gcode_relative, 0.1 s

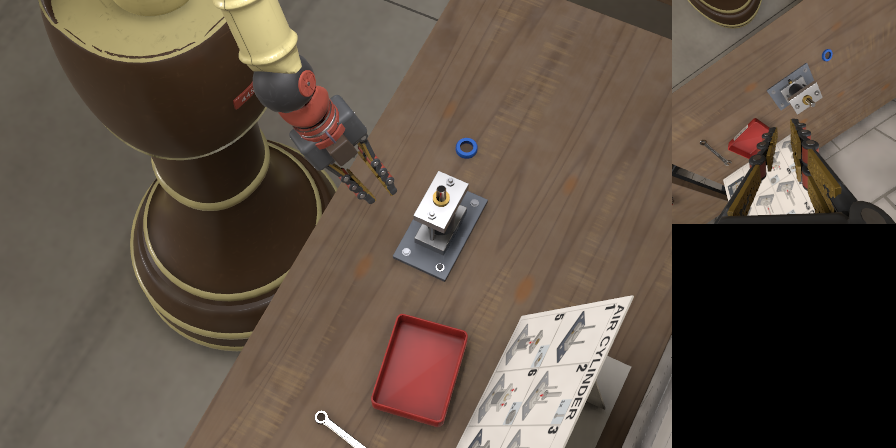R 547 -52 266, 36 18 -92, 25 93 28, 21. Camera 1104 -602 1767, -34 28 -90, 75 66 -8

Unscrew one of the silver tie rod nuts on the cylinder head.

G91 G1 X6.4 Y15.8 Z-3.1 A-3.3 B1.5 C7.3 S20.8
